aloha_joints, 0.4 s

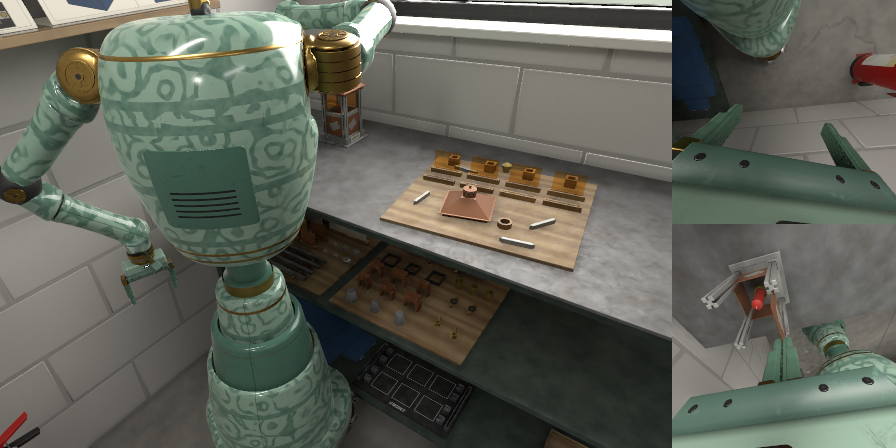R joints 101 25 -97 86 144 -102 -52, 464 -78 1100, -22 17 -96, -60 -80 0, 1. L joints -10 52 -55 96 33 -55 103, 131 324 646, 1 1 -100, -56 83 0, 110. Torso joints 402. Base. Camera -871 -263 1497, 84 4 -54, 1 -100 -6
[-0.171, 0.901, -0.953, 1.684, 0.579, -0.953, 1.805, 1.00, 1.767, 0.437, -1.692, 1.498, 2.513, -1.780, -0.911, 0.01, 0.402, 0.000, 0.000, 0.000]

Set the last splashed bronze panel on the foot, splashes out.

[-0.171, 0.901, -0.953, 1.684, 0.580, -0.953, 1.805, 1.00, 1.623, 0.436, -1.695, 1.488, 2.346, -1.682, -0.971, 0.00, 0.402, 0.000, 0.000, 0.000]
